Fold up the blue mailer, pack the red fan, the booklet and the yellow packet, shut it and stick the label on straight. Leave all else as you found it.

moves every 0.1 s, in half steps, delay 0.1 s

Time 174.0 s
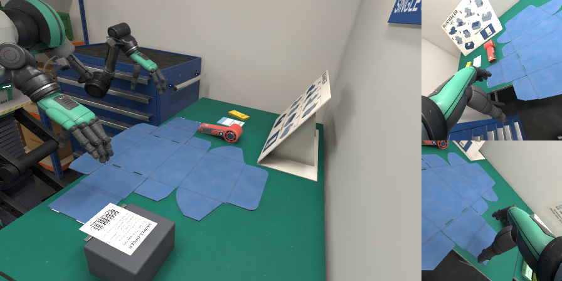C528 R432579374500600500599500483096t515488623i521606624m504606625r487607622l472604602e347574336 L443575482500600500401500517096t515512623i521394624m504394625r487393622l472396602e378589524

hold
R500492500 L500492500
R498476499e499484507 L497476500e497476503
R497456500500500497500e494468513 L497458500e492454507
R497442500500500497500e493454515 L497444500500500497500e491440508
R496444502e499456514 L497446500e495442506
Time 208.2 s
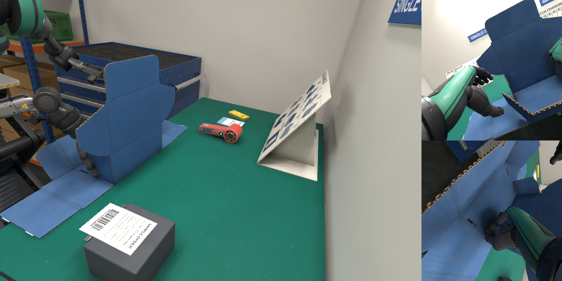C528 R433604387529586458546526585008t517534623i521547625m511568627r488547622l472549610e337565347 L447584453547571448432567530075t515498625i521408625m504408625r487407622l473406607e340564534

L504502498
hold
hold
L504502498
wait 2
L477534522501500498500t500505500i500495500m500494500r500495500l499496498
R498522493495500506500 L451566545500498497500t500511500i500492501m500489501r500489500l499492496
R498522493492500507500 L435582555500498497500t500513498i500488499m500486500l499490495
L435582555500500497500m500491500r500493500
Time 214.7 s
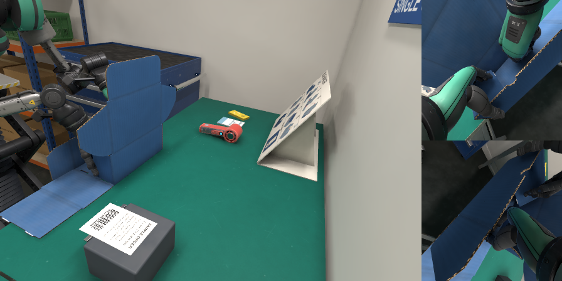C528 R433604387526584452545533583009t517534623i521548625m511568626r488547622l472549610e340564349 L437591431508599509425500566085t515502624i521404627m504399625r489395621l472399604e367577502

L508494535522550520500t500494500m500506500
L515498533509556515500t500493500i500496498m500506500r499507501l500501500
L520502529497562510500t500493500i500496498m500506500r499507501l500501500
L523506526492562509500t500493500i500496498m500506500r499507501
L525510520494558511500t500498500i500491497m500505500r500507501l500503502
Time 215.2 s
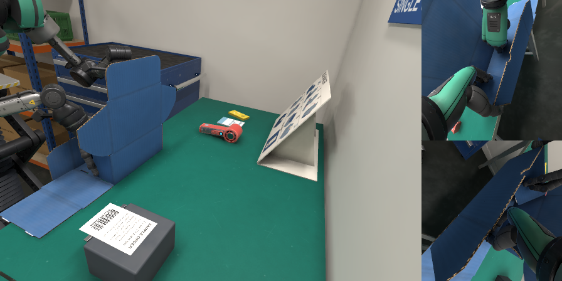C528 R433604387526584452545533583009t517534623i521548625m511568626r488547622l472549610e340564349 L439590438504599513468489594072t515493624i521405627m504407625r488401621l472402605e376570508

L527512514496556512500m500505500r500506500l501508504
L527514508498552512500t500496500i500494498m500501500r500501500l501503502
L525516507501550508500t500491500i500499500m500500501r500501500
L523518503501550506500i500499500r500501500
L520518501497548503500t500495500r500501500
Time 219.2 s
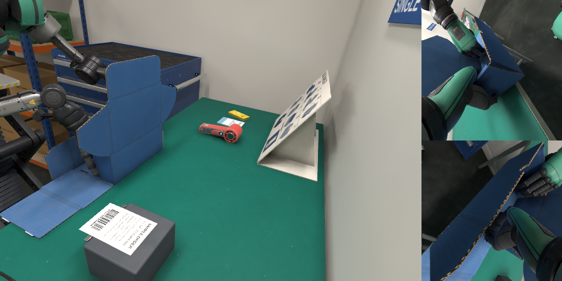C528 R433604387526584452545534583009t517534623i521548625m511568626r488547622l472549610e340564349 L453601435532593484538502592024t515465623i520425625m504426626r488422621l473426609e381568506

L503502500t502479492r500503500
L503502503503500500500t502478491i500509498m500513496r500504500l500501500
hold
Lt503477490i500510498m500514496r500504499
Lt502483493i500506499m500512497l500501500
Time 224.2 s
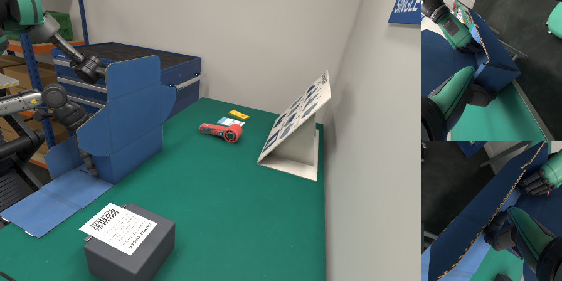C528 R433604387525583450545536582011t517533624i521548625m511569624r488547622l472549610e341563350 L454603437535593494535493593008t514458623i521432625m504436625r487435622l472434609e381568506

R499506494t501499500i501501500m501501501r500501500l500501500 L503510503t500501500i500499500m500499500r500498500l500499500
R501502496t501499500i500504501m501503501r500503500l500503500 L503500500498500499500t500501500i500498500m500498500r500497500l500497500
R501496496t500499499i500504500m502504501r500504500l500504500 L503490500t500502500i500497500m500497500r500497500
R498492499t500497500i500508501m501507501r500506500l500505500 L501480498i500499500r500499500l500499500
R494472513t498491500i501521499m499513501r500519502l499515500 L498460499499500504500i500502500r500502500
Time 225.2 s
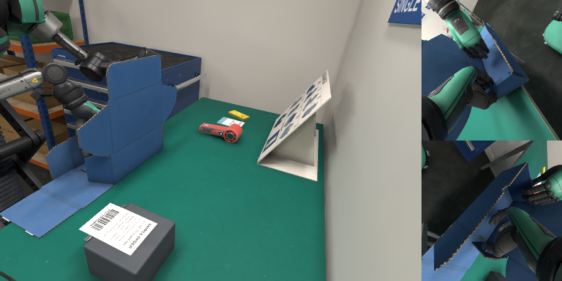C528 R428590395523583449544538581055t514512624i521577625m506586625r488576622l472576610e345561352 L452586437523597498536494593015t514465623i521434625m504434625r487434622l472432609e389562504

R483452525511518496500t501506500m499495500 L491456495506500515500t500499500
R487472500524538489500m499495500l500501500 L493482489505500509500t500504501
R488486480533552485500m500495500 L494498485506500505500t500505501i500499501
R486488476534556483500m500496500 L493502484506498502500t500506501
R486490473532556482500 L494502485506498502500
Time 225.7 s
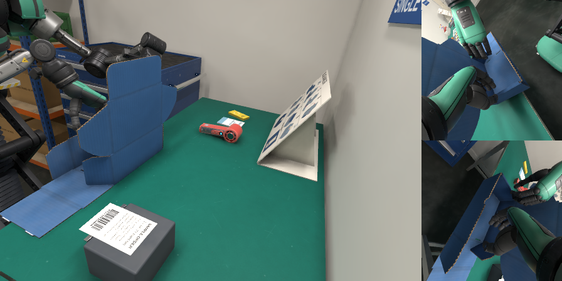C528 R424581398517589458568520571045t515517624i521576625m504578625r488577621l473579609e340566352 L449579435514599504537492593018t514468624i521436625m504434625r487434622l472432609e393559500

R486490476532554482500 L494502485505498504500i500499500
R483490473533554485500 L494502485505498504500
R481490472533554485500 L494502485505498504500t501501500
R478492470532556482500 L494502485506500502500
R477494468532556482500 L494502485506500502500
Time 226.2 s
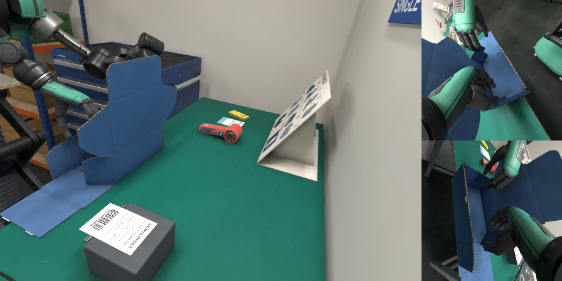C528 R420578392515597479595492532044t515517624i521576625m504576625r488577621l473579609e326574353 L448580432511599508535488593021t515471624i521435625m504434625r487434622l472432609e395558496

R474494469531554484500 L493502487505498504500
R473494470533554485500 L494502485505498504500
R471496472534554483500 L494502485505498504500
R470498471532554482500 L496500486506498502500
R467498471531556484500e442520533 L494502488506498502500
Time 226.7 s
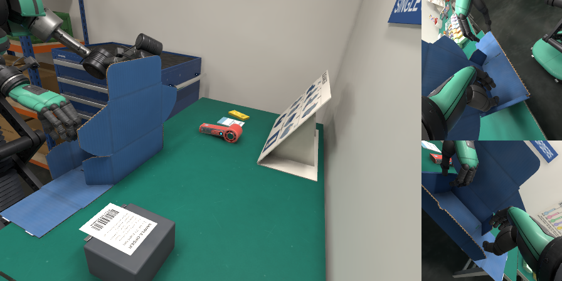C528 R413577385525597499594475478044t515517624i521576625m504576625r488577621l473579609e311582359 L446580428507599513535485593022t515471624i521435625m504434625r487434622l472432609e396557493

R466500472531554484500 L493504487
R475520483522538489500 L496534489502500501500
R489546494 L498572496502500501500
R500562500 L499596502
R502564501 L499600502
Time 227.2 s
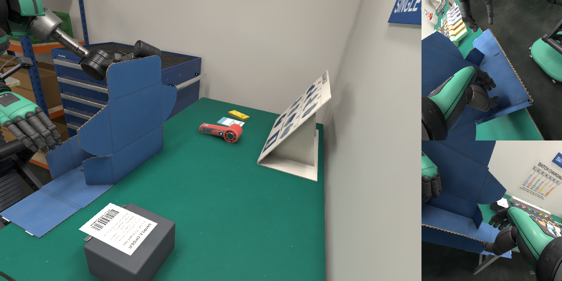C528 R408582380535593507580474445044t515517624i521576625m504576625r488577621l473579609e299584364 L445590426506598516534483592022t515471624i521435625m504434625r487434622l472432609e394560492

R500544500 L499586502
L499566502
L500538500
hold
L501522506i500496502
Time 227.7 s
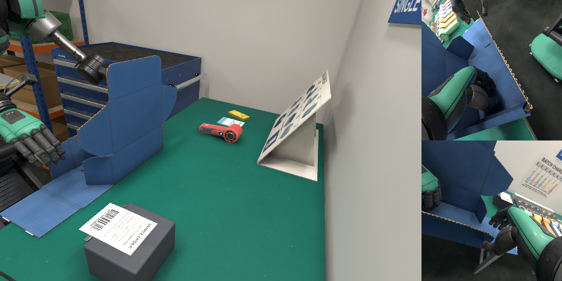C528 R408589380536593507580474446044t515517624i521576625m504576625r488577621l473579609e296584364 L445604425506599515534484593018t515471624i521439624m504437624r487434622l472432609e391563491

R504502501 Li500494502m499496501
Li500493503m499495502
Li500491503
Li500490503m500495502
R504500501 Li501489503m500494502
Li501488503
R504502501 Li501488503
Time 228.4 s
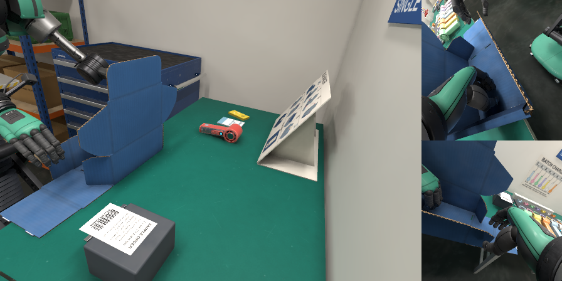C528 R408590380535593507580474446044t515517624i521576625m504576625r488577621l473579609e296584364 L445604425506599514534484593019t515471624i521439624m504436624r487434622l472432609e391563491

Li501487503m499494502
Li500487503m499494503
R512500494502508501500 Li500486503
R532500482506530505500e549504516 L501522506i500485503
R553500476508542509500e585498509 Lm500494503
R563500482510538510500e600488493 Li501484503
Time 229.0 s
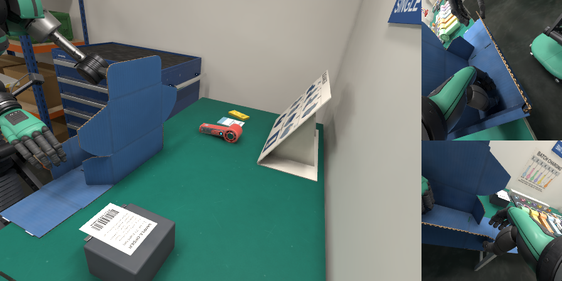C528 R413590378534594505570478432045t515516624i521576625m504576625r488577621l473579609e305584366 L445604425506599514534484593020t515471624i521438624m504435625r487434622l472432609e391563491

R566502494508518512500e596478477
R565502511509490515500e582468458 Li501483503m500494503
R560502525505470517500t502504501e570464454
R552502534505460517500t502502501e561464459 Li501482503
R542504537503462518500t502505500i500498500m500498500r500494500l500494500e553466469
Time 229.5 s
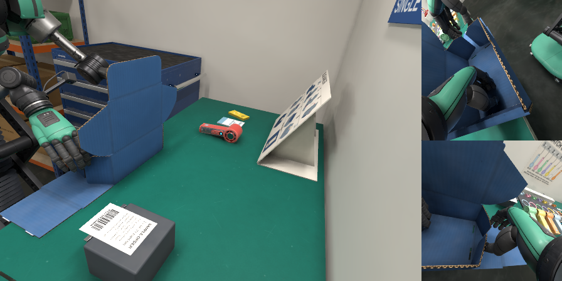C528 R427590381520597512578491438045t513516625i521576625m504576625r488577621l473579609e325577357 L445604425506599515534484593020t515471624i521437625m504434625r487434622l472432609e391563491

R532504536503472515500t502508499i500496500e549470483 Li500481503
R522502530503484512500t502507499i500497500r500501500l500501500e536476493
R511504519t502503500i500499500e520488498 Li500480503
R507502508500498503500t501499500i500501500m500501500
Rt501497500
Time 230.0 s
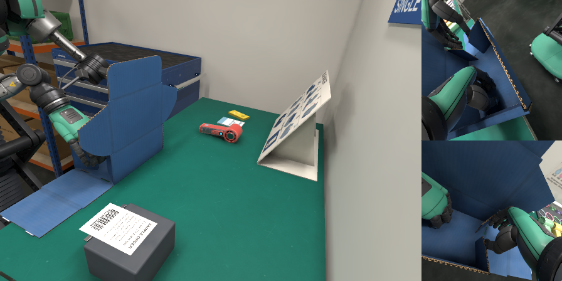C528 R431591387509598515586500449036t514523624i521573625m504575625r488576621l472579609e333571355 L445604425506599515534484593021t515471624i521437625m504434625r487434622l472432609e391563491

Ri500502500 Li500480503
Rt501497500 Li500479502m500496502
R505502509499498502500t501492501i501507501m500506500r500505501l500505500
R506504518495496503500t501480502i501518502m500518501r500514501l500512498e514492501
R508504525493494505500t501472500i501527500m500522501r500526501l500522494e521486499 Li500478502
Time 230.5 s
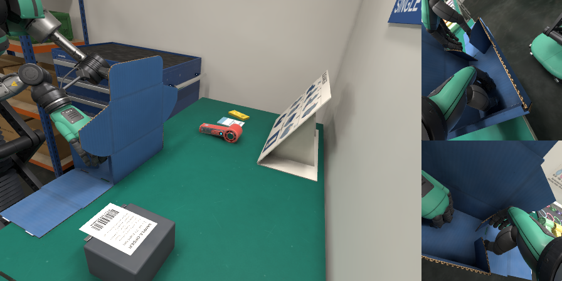C528 R431591389508599514587500451052t514515625i520581627m504582626r488582622l472584609e335571355 L445604425506599515534484593021t515471624i521436625m504434625r487434622l472432609e391563491

R508504525493494505500t501475499i501525498m500522500r500521500e522484498
R510502523495496503500t501478495i501519495m500515498r500513499e519490502 Lm499497502
R508502519496496502500t501482495i501513496m500509499r500507499l500503499e513494506
R506502512t501486495i501510496 Li500478502
R505502507t501491496m500504499l500501500
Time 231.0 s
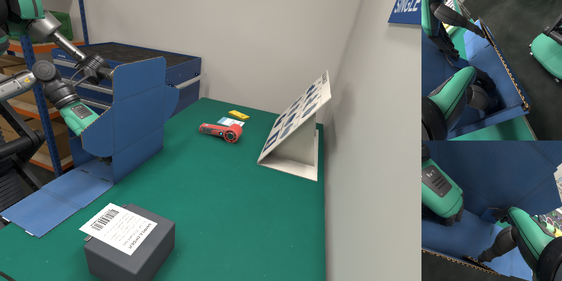C528 R432591394505599509589500454096t514486622i521608623m504605626r487606622l472602603e339568356 L445604426506599515534484593021t515471624i521436625m504434625r487434622l472432609e391563491

R506502505t502493497l500502499 Li501477502
R506502505t504494498i501503499m500501500 Lm500498502
R506502505t504495498
R506502505t504496498i501502499
R506502505t506496498i501502499m500499500
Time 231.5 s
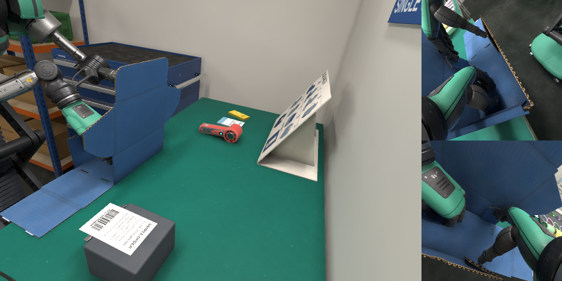C528 R433591395505599509589500454096t514485622i520608623m504607626r487607622l472604602e339568356 L445604425506599515534484593021t515471624i521435625m504434625r487434622l472432609e391563491

R506502505i502501499 Li501477503
R506502505t505497499 Lm500498502
R505502507t505497499i501499500
Ri500496502m501501500
R505500504t503497499i500494503 Lm500499501
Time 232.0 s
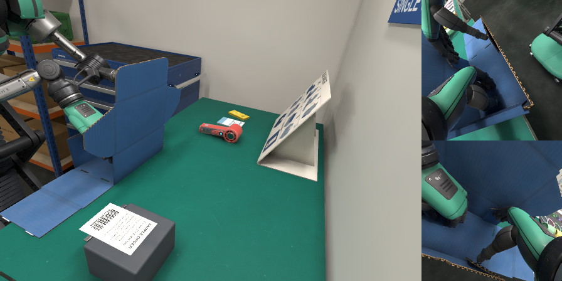C528 R433591396505599509589500454096t518486622i522607623m503605626r487607622l472604602e340568357 L445604425506599514534484593022t515471624i521435626m504434626r487434622l472432609e391563491

R505464504t502497499i500498501
R502422501500500500500t501497499i499501500m501502499 Li501476501
R473428479499494492500t500497499e484504482
R438470453501488483500t497501501e423530446 Lm499500500
R411502431502484476500t496503501m499500500e377536417
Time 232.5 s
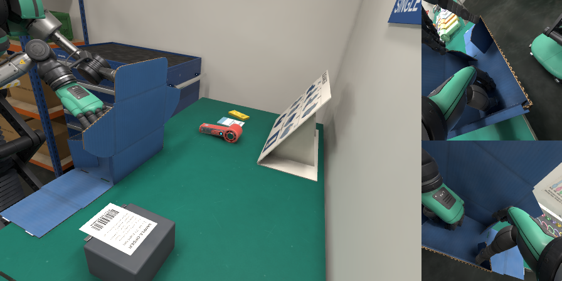C528 R427579393511599510590494458096t519484622i521605625m505607625r487607622l472604602e336569353 L446604426506599514534485593022t515471624i521434625m504434626r487434622l472432609e391563491

R405510429501484473500t496503501e356522408
R410524443497490472500t498502501
R419540463494498472500
R427556482490506471500
R434568493488512470500
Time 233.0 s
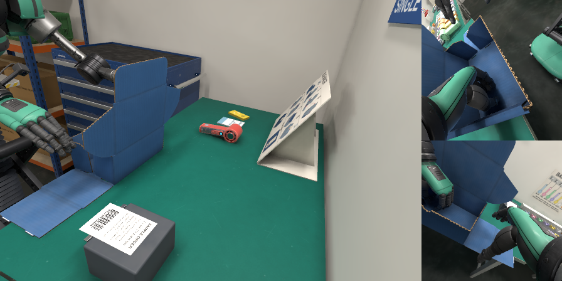C528 R406586381536593507588469463096t515488623i521605624m504607625r487607622l472604602e300572337 L445604426506599514534484593021t515471624i521435625m503435626r487434622l472432609e391563491

R437574498487514469500
R440574501487516469500 Lm501499500
R458552502489510478500
R483524502495504491500
hold
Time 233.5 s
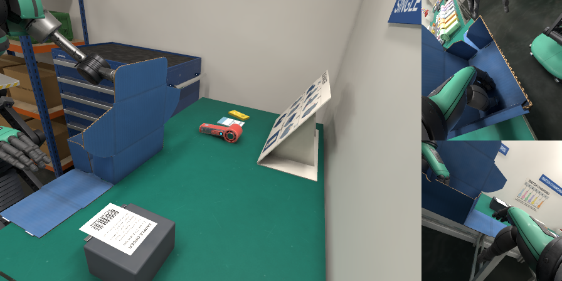C528 R394598381555583494575448459096t515488623i521605624m504607625r487607622l472604602e280572342 L445604426506599514534484593022t515471624i521434625m504434625r487434622l472432609e391563491

R503504500
R500506497500500500500 Li500478502
R482524491498494490500 Li500478503m499500500
R461546482495486478500e452458467 Li500479503
R448562479493480471500
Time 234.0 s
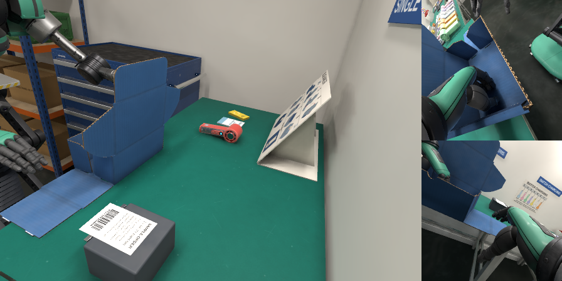C528 R391603379561579495572441463096t515488623i521605624m504607625r487607622l472604602e275569339 L445604426506599514534485593022t515471624i521435626m504434625r487434622l472432609e391563491

R449568480491478472500
R464572484492484481500
R483572486496494489500
R497570488498500496500
R503568487497502497500
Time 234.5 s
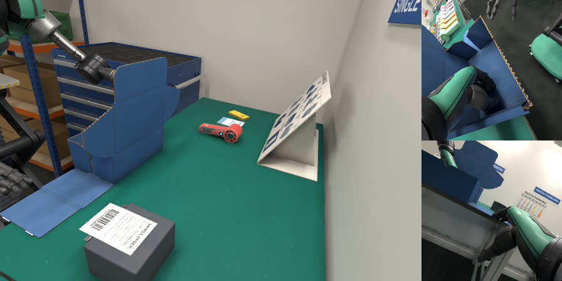C528 R383620375573568498565429474096t515488623i521605624m504607625r487607622l472604602e271566338 L445604425506599514534485593021t515471624i521435626m504434625r487434622l472432609e391563491

R518548481 Li501477502
R538522479498500499500
R554502474500500497500
R554498477 Li501477501
R538470482503498500500
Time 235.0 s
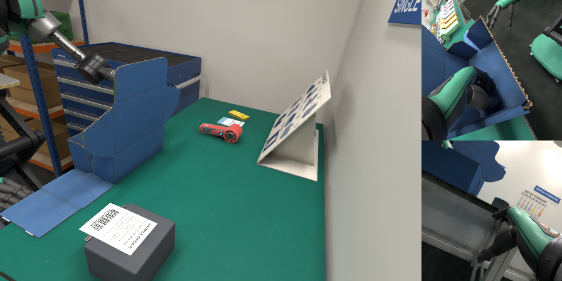C528 R392626370575566497563427475096t515488623i521605624m504607625r487607622l472604602e277570339 L445604425506599514534484593021t515471624i521435626m503434625r487434622l472432609e391563491

R518432491506494499500
R512408502510490500500
R514406514512488502500e494464462 Lm501500500
R521408522510492503500e503476471
R524410527506498505500m501501500e509488482
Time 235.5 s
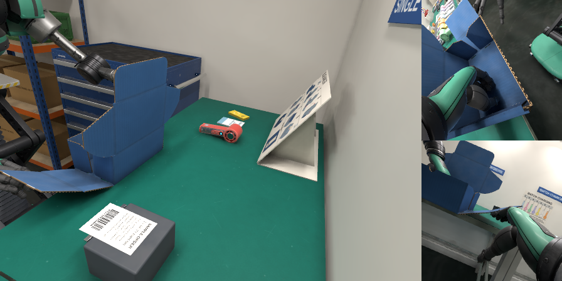C528 R395605371575566507566429474096t515488623i520604625m504606625r487607622l472604602e276563331 L445604425506599515534484593022t515471624i521435625m504434625r487434622l472432609e391563491

R532418536504500508500e522506495 Li501478503
R543426542506502512500i501502499e542518503
R560442538506506518500e568532511
R577456531505508522500i501503499e593538521
R581466534500512526500e609542534
